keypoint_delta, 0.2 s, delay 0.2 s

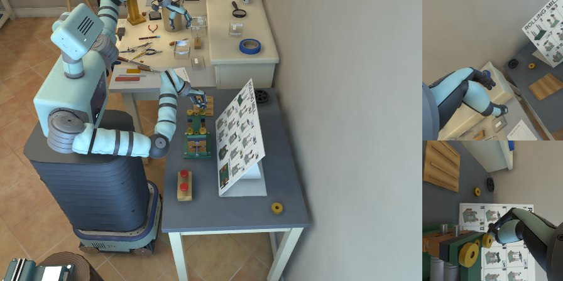R -38 949 1006, 31 85 -43, 81 0 58, 0, tips 22 54 92, 14 47 103, 6 38 52. L -137 732 1311, 0 100 0, -99 0 -14, 48, tips 13 -9 104, 17 -69 106, 4 -70 105. Base. Camera 1113, 0 75 66, 100 0 0

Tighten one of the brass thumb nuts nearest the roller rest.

R497500496480499485520499514t493459513i498521502m500499506 L498499498496499499505499501t500500500m500500500 B500500500
